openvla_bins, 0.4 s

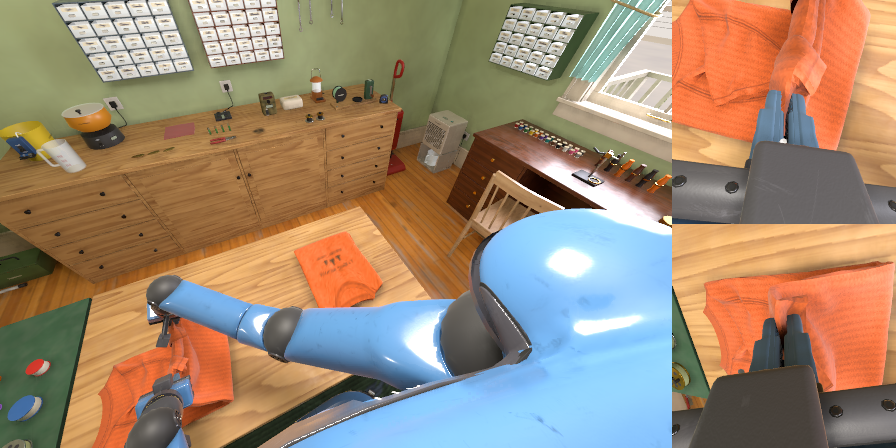R -487 284 726, -41 57 71, 84 -7 54, 7. L -413 401 617, -45 17 88, 86 -20 47, 7. Base. Head -29 49. Camera 935, -1 -67 -74

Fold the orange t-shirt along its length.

117 140 134 129 123 131 12 117 140 133 128 128 128 11 128 128 128 128 128
